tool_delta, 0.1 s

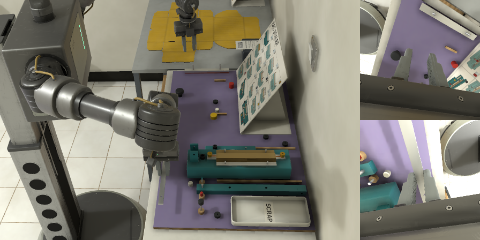R -114 1084 1003, 0 100 0, -100 0 5, 15. L -16 988 1612, 0 100 0, 98 0 17, 28. Base. Camera 1973, -4 65 76, 100 6 0

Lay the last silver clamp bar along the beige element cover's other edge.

R494478459499501514485 L500500500 B500500500
